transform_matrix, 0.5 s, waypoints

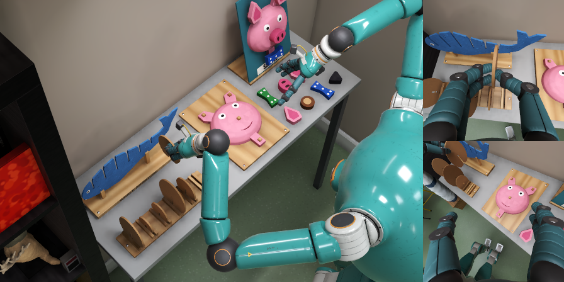R 430 -154 285, 53 39 -75, 37 -90 -22, 126, tips 0 -75 146, 12 74 147, -12 74 147. L 636 159 221, 66 -13 -74, -26 -96 -6, 0, tips 0 8 144, 12 -7 146, -12 -7 146. Base. Camera 77 1021 1778, 25 -50 -83, -89 -46 0
right matrix: 0.766 0.369 0.527 0.430 0.164 -0.904 0.395 -0.154 0.622 -0.216 -0.753 0.285; gripper: 0.126; thumb: 0.000 -0.075 0.146; index: 0.012 0.074 0.147; middle: -0.012 0.074 0.147
left matrix: 0.707 -0.265 0.656 0.636 -0.236 -0.962 -0.134 0.159 0.666 -0.061 -0.743 0.221; gripper: 0.000; thumb: 0.000 0.008 0.144; index: 0.012 -0.007 0.146; middle: -0.012 -0.007 0.146
base: 0.000 0.000 0.000

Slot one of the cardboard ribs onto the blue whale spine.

right matrix: 0.766 0.369 0.526 0.430 0.164 -0.904 0.395 -0.154 0.621 -0.217 -0.753 0.285
left matrix: 0.703 -0.264 0.660 0.747 -0.236 -0.963 -0.133 0.211 0.670 -0.063 -0.739 0.268; thumb: 0.000 -0.021 0.124; index: 0.012 0.017 0.132; middle: -0.012 0.018 0.132
